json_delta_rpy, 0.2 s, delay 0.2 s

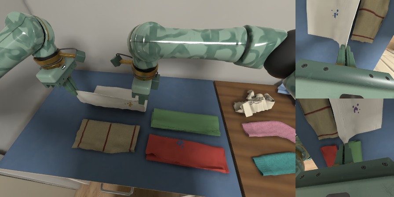R 454 21 923, -1 8 -100, 99 -14 -2, 2. L 490 265 927, -4 -8 -100, -99 13 3, 2. Base. Head 0 52. Camera 172 0 1293, 62 0 -79, 0 -100 0

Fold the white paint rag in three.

{"right": {"position": {"x": -8.7, "y": 1.4, "z": -17.8}, "rotation": {"roll": 0.3, "pitch": 2.0, "yaw": 0.0}, "grip": 0.04}, "left": {"position": {"x": -8.9, "y": 2.2, "z": -17.5}, "rotation": {"roll": 0.0, "pitch": 2.1, "yaw": 0.0}, "grip": 0.04}}
